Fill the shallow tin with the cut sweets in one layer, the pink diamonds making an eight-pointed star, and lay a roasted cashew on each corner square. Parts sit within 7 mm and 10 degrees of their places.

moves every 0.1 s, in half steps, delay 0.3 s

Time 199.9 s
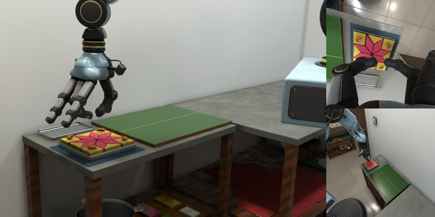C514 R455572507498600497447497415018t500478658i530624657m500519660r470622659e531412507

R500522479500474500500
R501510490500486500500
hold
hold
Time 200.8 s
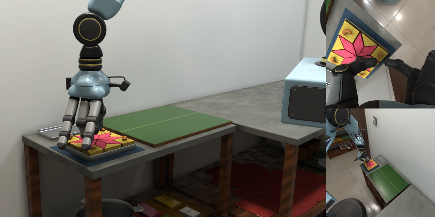C514 R455581498499600497483497401018t500478658i530624657m500519660r470622659e525419510

R500526500
R500518500
hold
hold
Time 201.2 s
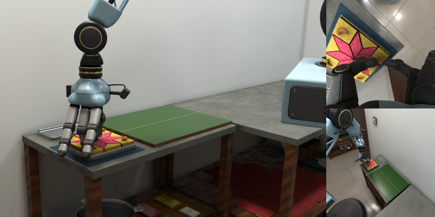C514 R454587498499600496485496401018t500478658i530624657m500519660r470622659e522423512

hold
Rt500504500m500497500r500502498
Rt500505500m500495500
hold
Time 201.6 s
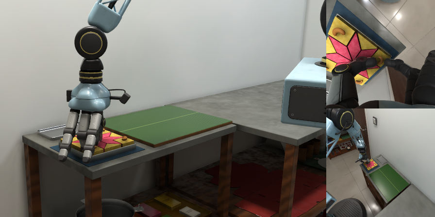C514 R454590498499600496485496401018t500478658i530624657m500519660r470622659e521425512

Rt500504500m500495500
Rt500503500m500495500
Rt500503500m500495500
Rt500500499m500499499
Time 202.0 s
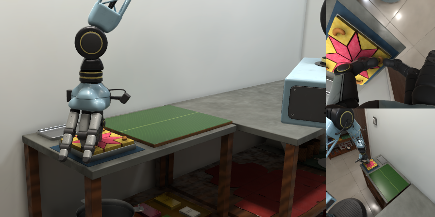C514 R454590498498600496485496401009t500482658i530624657m500515660r470621660e521425512

Rt500501498i500498502m500497498r500501499
Rt500502497i500493506m500497497r500496503
Rt500504498i500491508m500496498r500494505
Ri500491507r500494505
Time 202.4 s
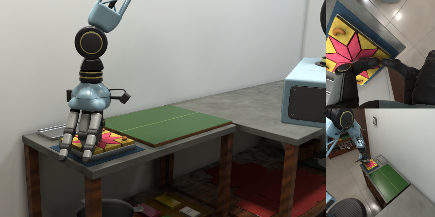C514 R454590498498600496485496401006t500483658i530624657m500512660r470621660e521425512

Ri500493505r500496503
Ri500496503
R500496500
R500486500
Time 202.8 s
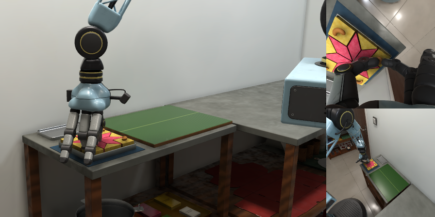C514 R454590498498600496485496401005t500483658i530614666m500512659r470614666e521425512

R501470499i500502499m500496499r500499501
R501454499
R503462500500494497500
R503492503500486497500
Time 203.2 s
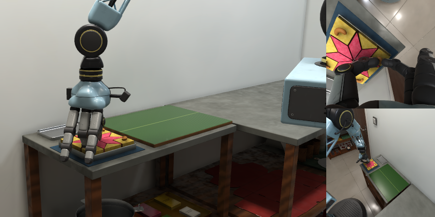C514 R454588498498600496485496401005t500484658i530610669m500512659r470612668e521424511

R503512503501486499500
R503510500500492500500
hold
hold
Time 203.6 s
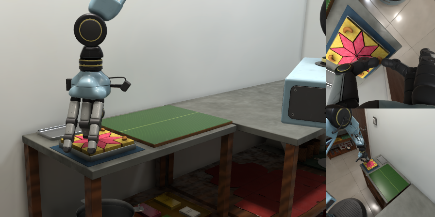C514 R455583499500600496491496400005t500484658i530611668m500512660r470610669e525420512

hold
R499508499
R497518497
R497524497500498500500
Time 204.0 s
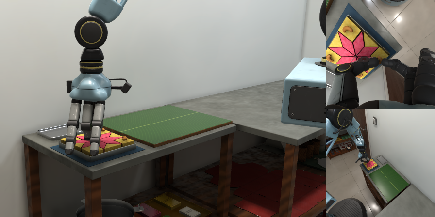C514 R455583498500600496494496400005t500484658i530611668m500512660r470610669e525421512

R499524499
R500520500
R500512500
R500506500
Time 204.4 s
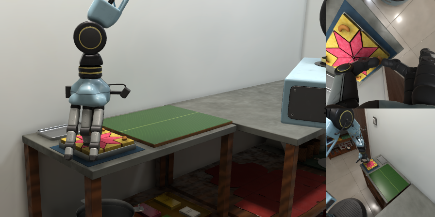C514 R455587498500600496494496400005t500484658i530611668m500512660r470610669e523423512

hold
hold
hold
Rt500502499m500498500
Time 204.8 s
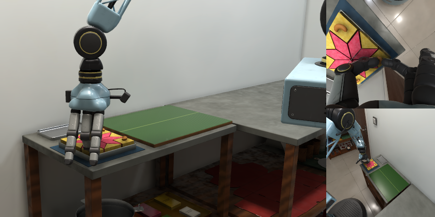C514 R455590498500600496494496400005t500484658i530611668m500512660r470610669e521425513

Rt500499500m500499500r500501500
Rm500501500
Rt500499500
Rt500499500m500502500
Rt500498500m500502500r500499501
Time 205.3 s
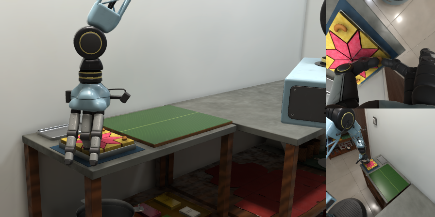C514 R455590498500600496494496400006t500483658i530611668m500512660r470610669e521425513

Rt500495500i500502499m500506500r500501500
Ri500508494m500506500r500508494
Ri500508494
Ri500505496m500503500r500510492
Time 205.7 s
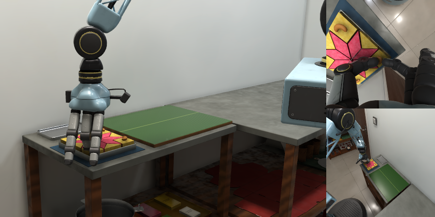C514 R455590498500600496494496400009t500482658i530611668m500514660r470610669e521425513

Ri500505495r500509493
Ri500506495r500509492
R500490500i500507494r500508493
R500476500r500504496
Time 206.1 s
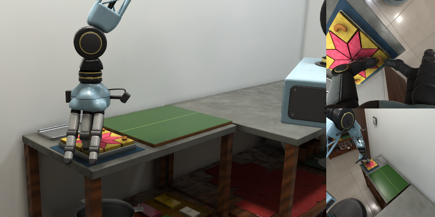C514 R455590498500600496494496400018t500478658i530618663m500519660r470616665e521425513

R500454503r500502498
R498434509
R495420520r500501499
R490416532
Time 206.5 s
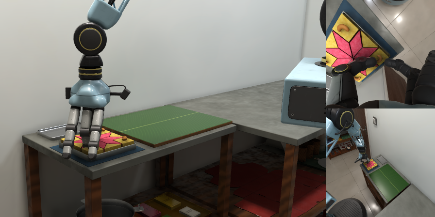C514 R455586498500600496494496400019t500477658i530625657m500520660r470624658e522424512

R486420542
R484426547
R483436552
R484446550
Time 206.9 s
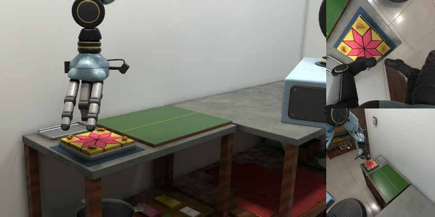C514 R453569503499600496495496400019t500477658i530625657m500520660r470625657e532415513

R487458545
R489470536
R491482524
hold
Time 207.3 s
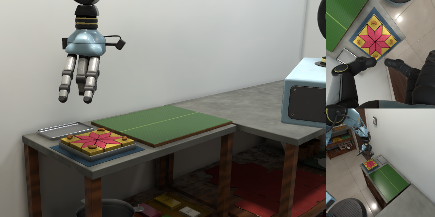C514 R450555514499600496495496400019t500477658i530625657m500520660r470625657e539412515

hold
R500500500
hold
hold
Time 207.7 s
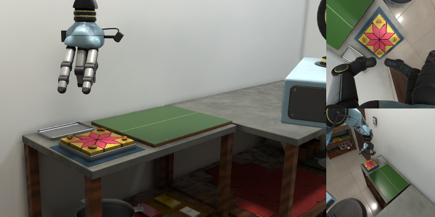C514 R448552518500600496495496400019t500477658i530625657m500520660r470625657e541412517

hold
hold
hold
hold
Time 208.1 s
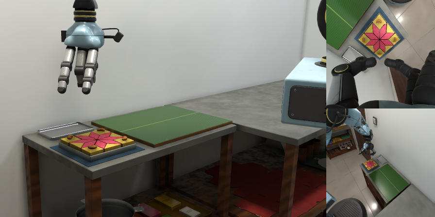C514 R448552518499600496494496400019t500477658i530625657m500520660r470625657e541412517

hold
hold
hold
hold
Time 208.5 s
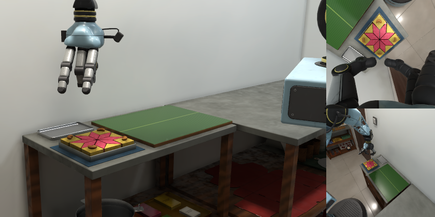C514 R448552518499600496494496400019t500477658i530625657m500520660r470625657e541412517

done
